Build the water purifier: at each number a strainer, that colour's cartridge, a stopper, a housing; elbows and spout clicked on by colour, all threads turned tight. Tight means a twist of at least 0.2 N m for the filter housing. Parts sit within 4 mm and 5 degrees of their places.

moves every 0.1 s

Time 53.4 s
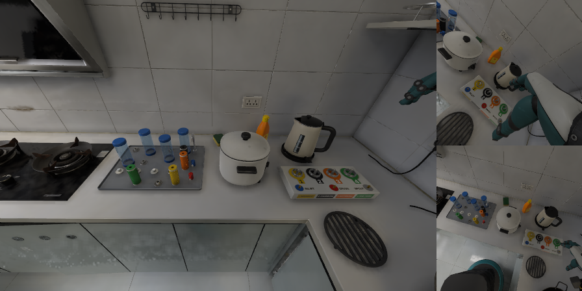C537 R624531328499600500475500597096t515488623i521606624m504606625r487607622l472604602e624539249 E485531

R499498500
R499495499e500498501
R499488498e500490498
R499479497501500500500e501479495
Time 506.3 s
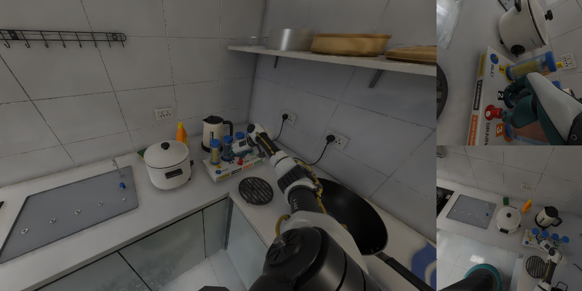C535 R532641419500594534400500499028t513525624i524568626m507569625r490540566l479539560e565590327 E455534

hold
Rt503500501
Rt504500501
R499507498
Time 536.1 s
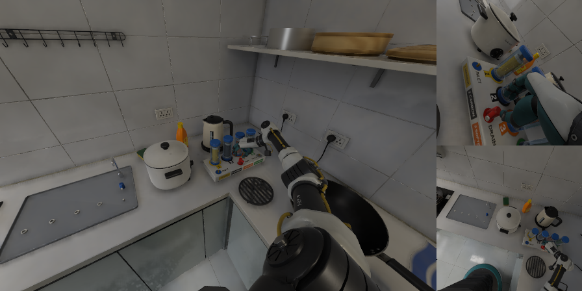C536 R535637419476594522406471520029t514525625i524568625m506569626r490540566l479539560e567585328 E455534

R498498498498504505500
hold
hold
hold
hold
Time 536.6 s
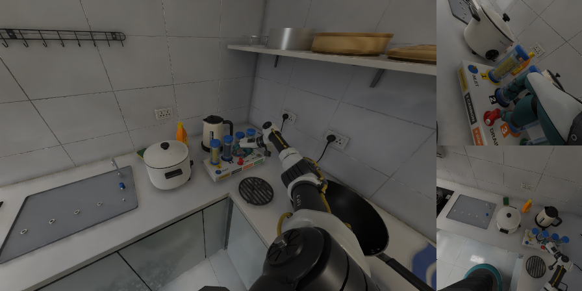C536 R535637419472594521408467524029t514525625i524568625m506569626r490540566l479539560e567586327 E455534

R500498496
hold
hold
hold
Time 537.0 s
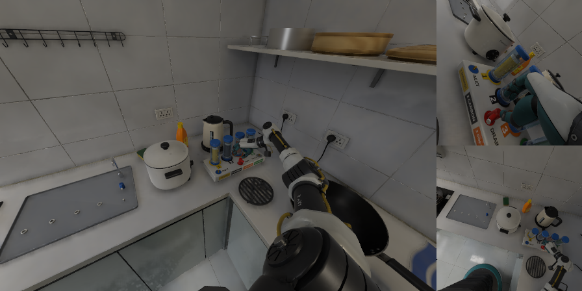C536 R535637419472594521408468524029t514525625i524568625m506569626r490540566l479539560e567585327 E455534

R509500494501500505500
R519503492503500510500
R520508492503500510500
R513510495502500506500
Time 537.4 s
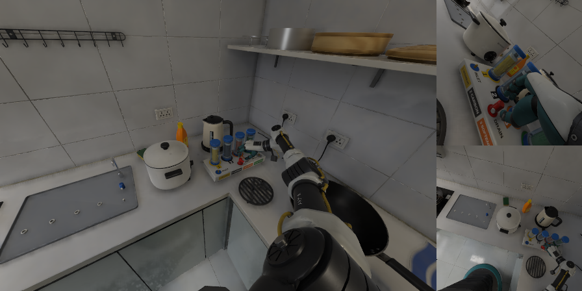C536 R540639418464590524412459523029t514525625i524568625m506569626r490540566l479539560e567584328 E455534

R503510495501500503500e474493515
R496505494e490500505
R493502492e508508494
R494498491
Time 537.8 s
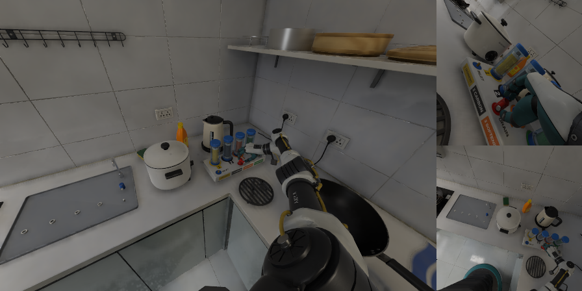C536 R540643417461589525413456522029t514525625i524568625m506569626r490540566l479539560e563585330 E455534

R495497492500500500500
hold
hold
hold
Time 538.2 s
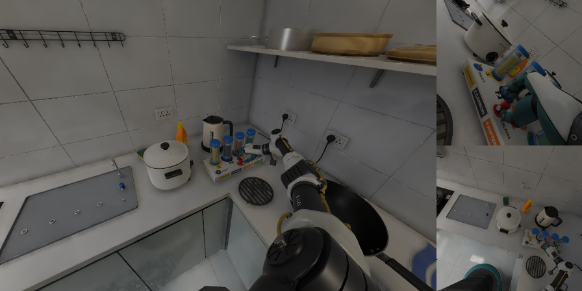C536 R539643416461589524413456522029t514525625i524568625m506569626r490540566l479539560e566586327 E455534

hold
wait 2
R499497496
hold
R499497496
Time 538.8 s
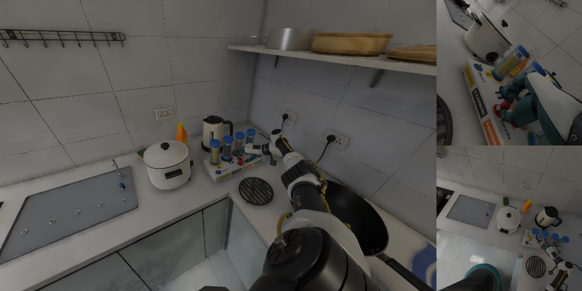C536 R539643416461589524413456522029t514525625i524568625m506569626r490540566l479539560e567586327 E455534

hold
hold
hold
R500492497
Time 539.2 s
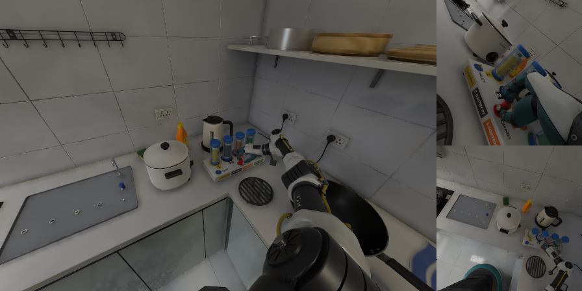C536 R539643416461589524413456522029t514525625i524568625m506569626r490540566l479539560e567586327 E455534

R500487498500500499500
R496483500499500497500
R490484501498500494500
R486488503498500492500
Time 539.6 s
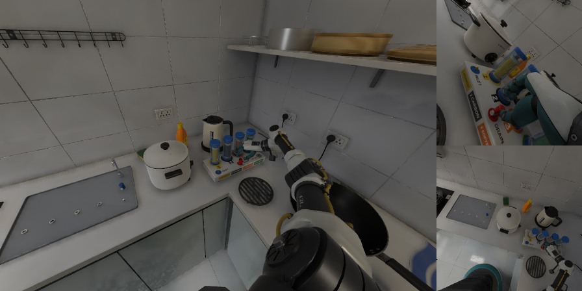C536 R537638417466591523411461523029t514525625i524568625m506569626r490540566l479539560e569585327 E455534

R486493504498500491500
R489496502499500494500
hold
hold
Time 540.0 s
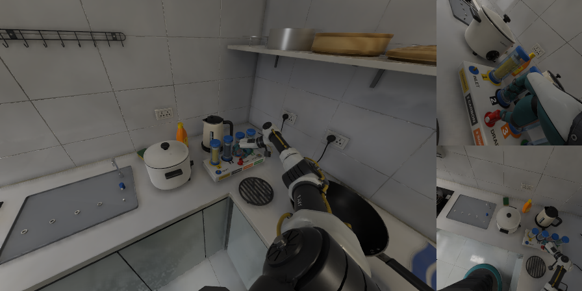C536 R535638419472594521408467523029t514525625i524568625m506569626r490540566l479539560e568586327 E455534

hold
hold
hold
R500498498
hold
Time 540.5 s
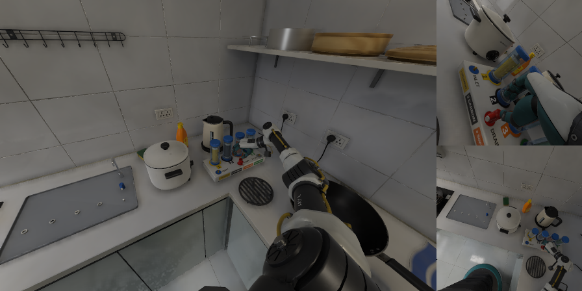C536 R535638419472594521408467523029t514525625i524568625m506569626r490540566l479539560e567586327 E455534

R499498498
R499498498
hold
hold
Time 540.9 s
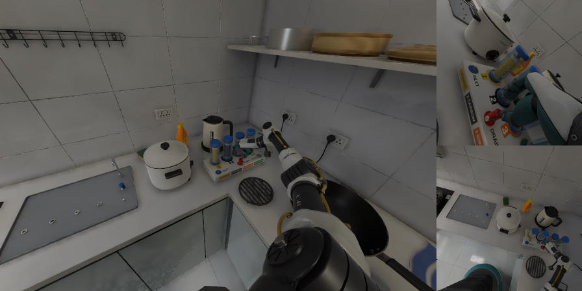C536 R535638419472594521408467523029t514525625i524568625m506569626r490540566l479539560e567586328 E455534

hold
R496499498
R492500499
R492503499
R496505498
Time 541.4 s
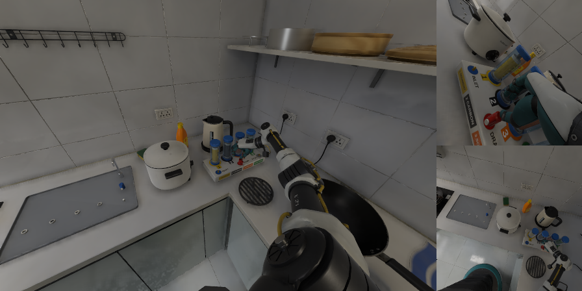C536 R533639420472594521408467523028t514525625i524568625m506569626r490540566l479539560e565587328 E455534

R499507497
R500507497t501499500
hold
R499506498t501495501
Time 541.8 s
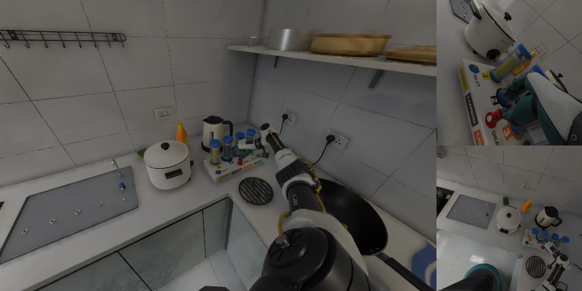C535 R533640420472594522408467523023t515531623i524568625m506569626r490540566l479539560e563587330 E455534

R498505498t501493501
Rt501491502
Rt501490502
R498506497t501489502
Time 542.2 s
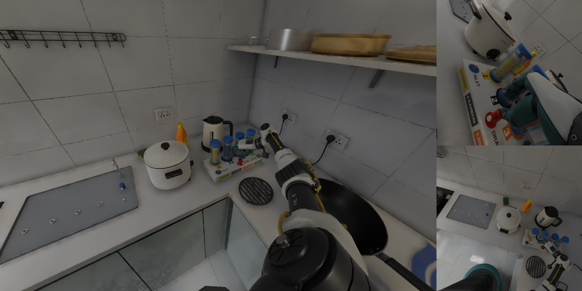C535 R533640421472594522408467523023t515530623i524568625m506569626r490540566l479539560e563587330 E455534

R498510498t501488502
R498512498
Rt500487503
Rt500485503
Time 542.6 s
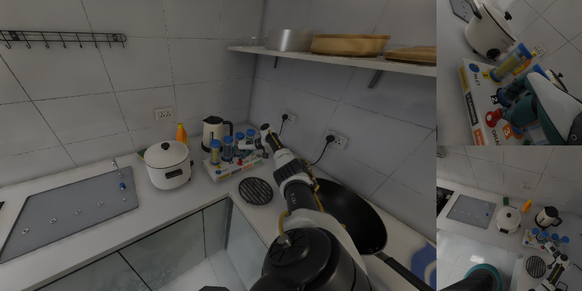C535 R533640421472594522408467523023t515531623i524568625m506569626r490540566l479539560e561587331 E455534

Rt500484503
Rt500482503
R498512497t500481503
R499515496t500480503
R500519496t500479504
Rt500478504
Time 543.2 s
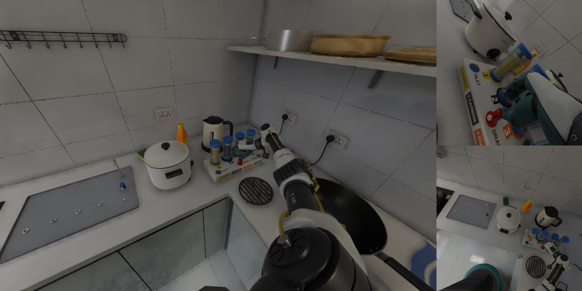C535 R534641421472593522408467523021t515532622i524568625m506569626r490540566l479539560e561587332 E455534

Rt500475504
R497518497t501472504
Rt501470503
Rt501469503
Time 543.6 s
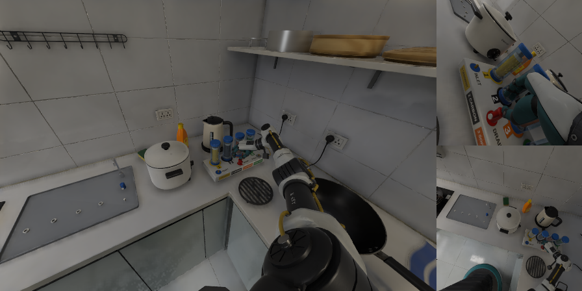C535 R534641422472593522408467523020t514533623i524568625m506569626r490540566l479539560e561587332 E455534

Rt502467502
R498520497t502467502
R498522497t502466502
R499523497t503466502
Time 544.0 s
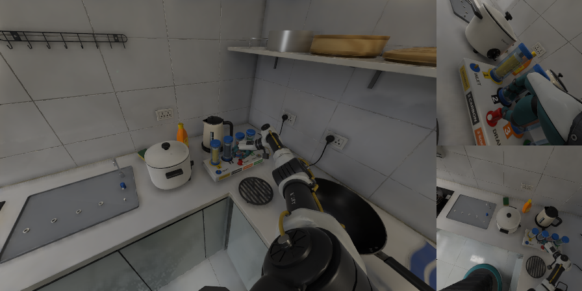C535 R534641422472593523408467523022t514532623i524568625m506569626r490540566l479539560e561587333 E455534

Rt503464502
R499501502500500500500t504462502i500501500
Rt504461501
Rt504463500
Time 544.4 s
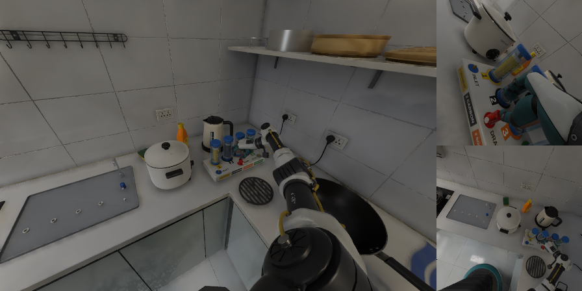C535 R534639422472593523408467523031t517523625i524569625m506569626r490540566l479539560e562586331 E455534

hold
Rt499472499
Rt498474499
Rt498477499
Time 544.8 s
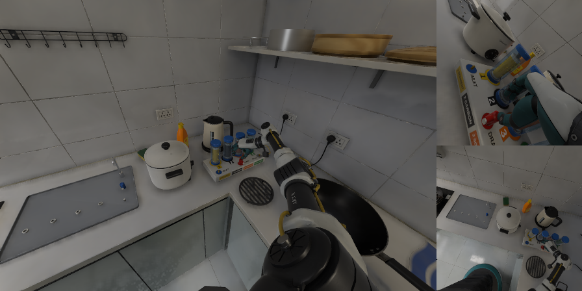C535 R534639422472593523408467523036t517518625i524569625m506569626r490540566l479539560e562586331 E455534

Rt498480499
Rt498482500
Rt498484500
Rt498485500
Rt497486500
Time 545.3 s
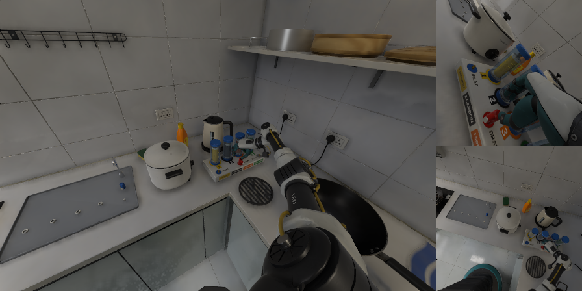C535 R534639422472593523408467523034t517520624i524569625m506569626r490540566l479539560e562586331 E455534

R501507498t497487501
Rt497487501
Rt496488501
Rt496493501i500499500
R500502497t497500501
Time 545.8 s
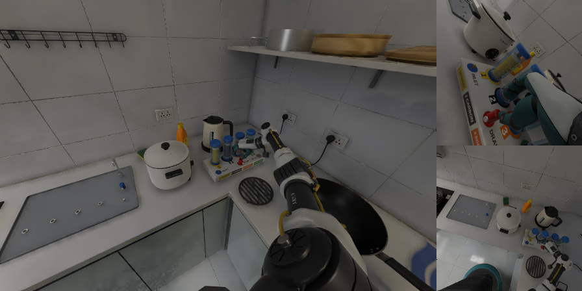C535 R534639422472593523408467523033t517521624i524569625m506569626r490540566l479539560e562586331 E455534

R500497497t498502501
R499491497t498502501
R498484496500499500500t499501500i500498500m500498499
R494482488501494499500t500502500i499500500m500499500
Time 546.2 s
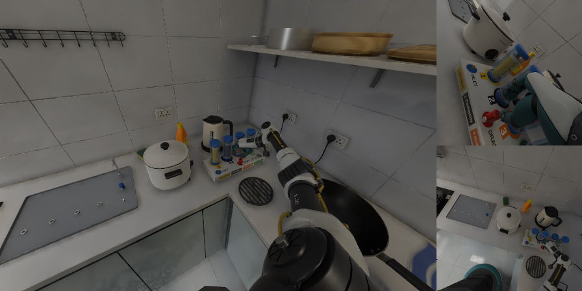C536 R534637420472594522408467523030t515524625i524568625m506569626r490540566l479539560e565586328 E455534

R489485477502488497500i500501500
R482487464502481494500i500501500
R478486456502476492500
R475486451502473492500
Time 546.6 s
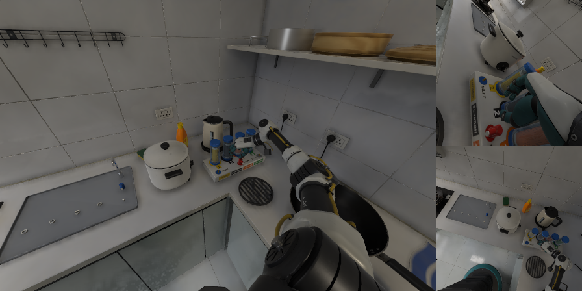C536 R528632410474595519404474502028t515525625i524568625m506568626r490540566l479539560e573583325 E455534

R475486450502472492500
R475486450502472492500
R475485451502472492500
R474485451502471492500
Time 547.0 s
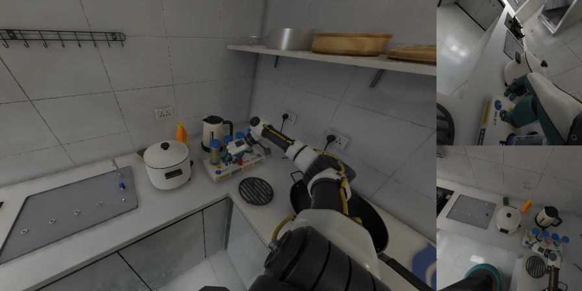C536 R518628391479597513407485466028t515525625i524568625m506568626r490540566l479539560e579576323 E455534

R475485452502472492500
R474486452502472492500
R475486453502473492500
R479488460502477493500
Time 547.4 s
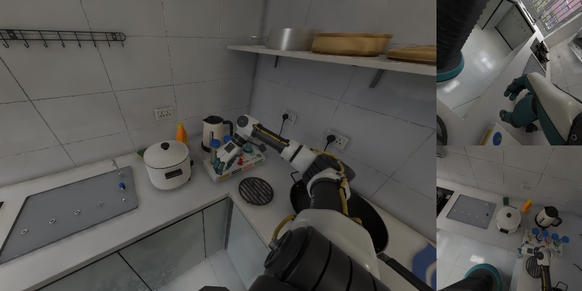C536 R509623373486599509425495434028t515525625i524568625m506568626r490540566l479539560e578578323 E455534

R484490469502482495500
R491494481501490497500
R496496491500495499500
hold
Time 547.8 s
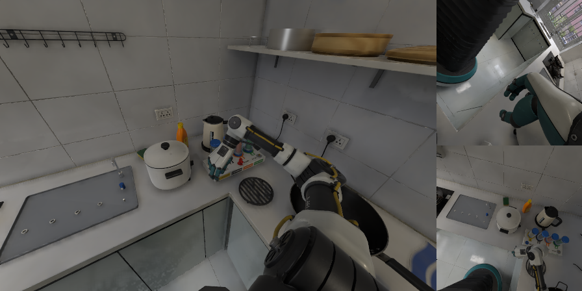C536 R505621365489599509437500422028t515525625i524568625m506568626r490540566l479539560e576582324 E455534

hold
hold
hold
R499499499
R499500500
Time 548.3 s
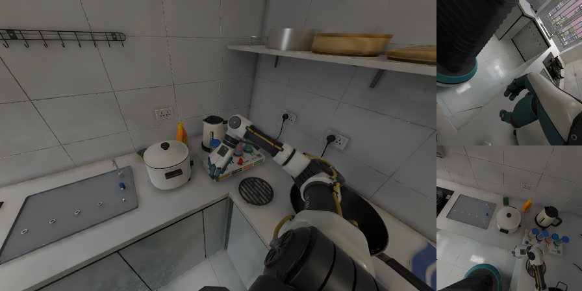C536 R505621365489599509437500422028t515525625i524568625m506568626r490540566l479539560e575582324 E455534

hold
R499499500
hold
hold
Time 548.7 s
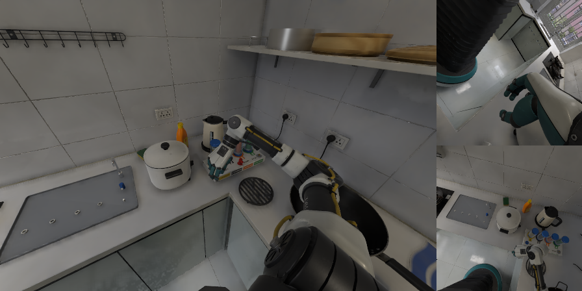C536 R505621365489599509437500422028t515525625i524568625m506568626r490540566l479539560e574583324 E455534

hold
B502499499
B507496494
B516491487
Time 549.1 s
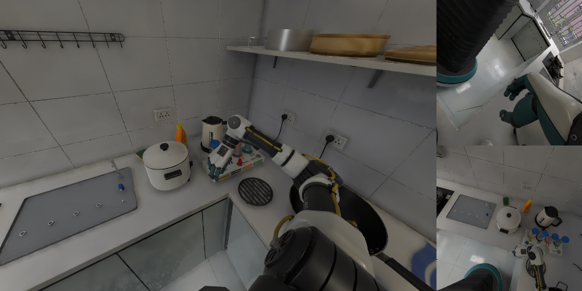C535 R505620366489599509437500422028t515525625i524568625m506568626r490540566l479539560e574583325 E455534

B525486481
B534482475
B540478469
B544475465
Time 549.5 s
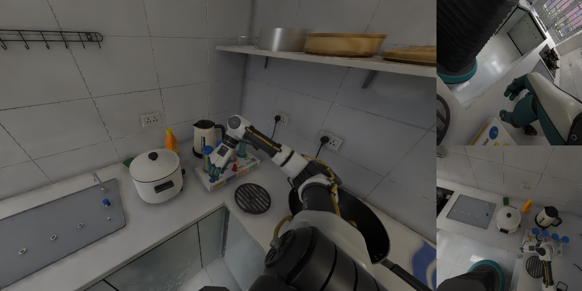C535 R505621366489599509437500422028t515525625i524568625m506568626r490540566l479539560e574584323 E455534

B547473463
B547473463
B546474464
B544475466
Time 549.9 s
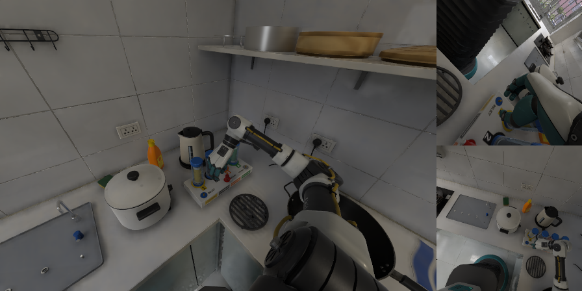C536 R505621365489599509437500422028t515525625i524568625m506568626r490540566l479539560e574583322 E455534

B539478470
B533481474
B525486480
B516491487
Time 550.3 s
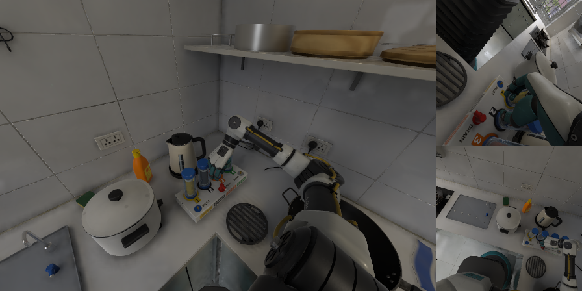C536 R505621364489599508437500422028t515525625i524568625m506568626r490540566l479539560e575583322 E455534

B507496494
hold
hold
hold
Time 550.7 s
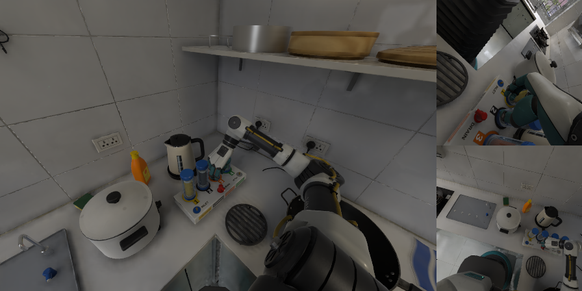C535 R505621365489599509437500422028t515525625i524568625m506568626r490540566l479539560e575583325 E455534

hold
hold
hold
hold
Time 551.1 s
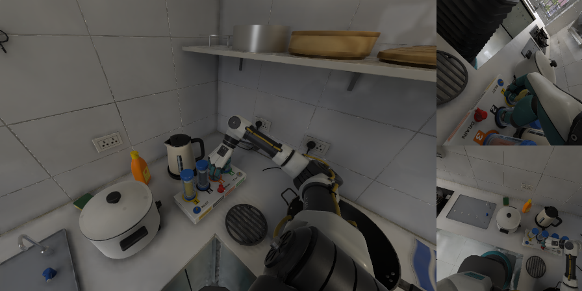C536 R505621365489599509437500422028t515525625i524568625m506568626r490540566l479539560e575583324 E455534

hold
R500508498
R500519499
R500531500
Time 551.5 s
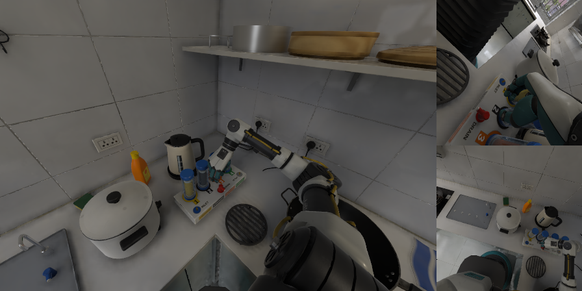C536 R505626365489599509437500422028t515525625i524568625m506568626r490540566l479539560e574585324 E455534

R500536500
R500534500
R500525499
R500513499
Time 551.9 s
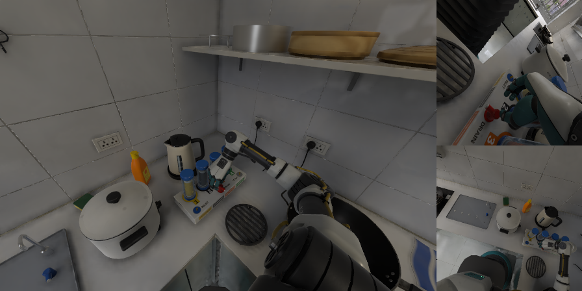C536 R505638366489599508437500422028t515525625i524568625m506568626r490540566l479539560e572593321 E455534

hold
hold
hold
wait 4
R498503499
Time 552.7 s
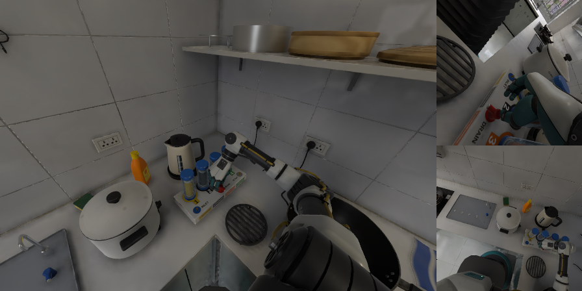C536 R505639366489599509437500422028t515525625i524568625m506568626r490540566l479539560e571594321 E455534

R497508500
R498511499
R499510499
R500507498
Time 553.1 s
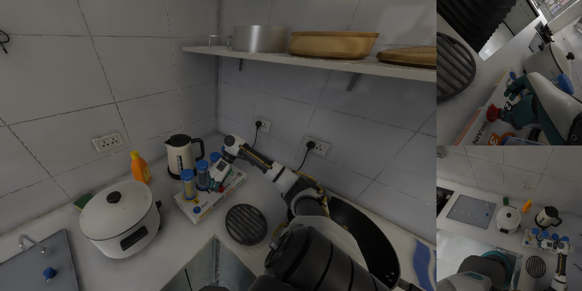C535 R504641366489599510437501422028t515525624i524568625m506568626r490540566l479539560e570597321 E455534

R500507499
Rt501501500
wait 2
R499511499
R499515499t502500501
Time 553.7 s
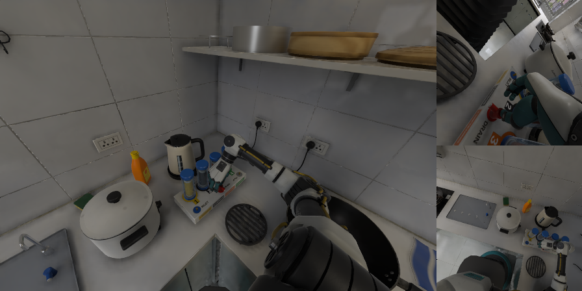C535 R505642367490599511437502422027t514526624i524568625m506568626r490540566l479539560e570597321 E455534

hold
R498515499
Rt503499502
Rt504499502
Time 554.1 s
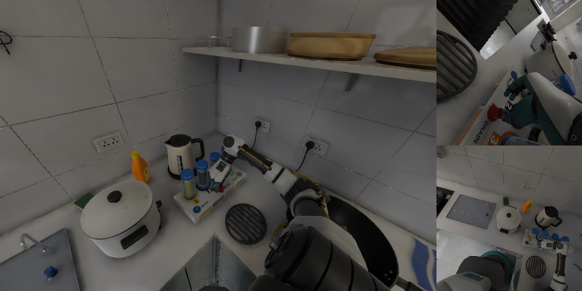C535 R504642368490599512437503422027t514526624i524568625m506568626r490540566l479539560e569598322 E455534

hold
R499517499
R499521499
R499522499t504498501
hold
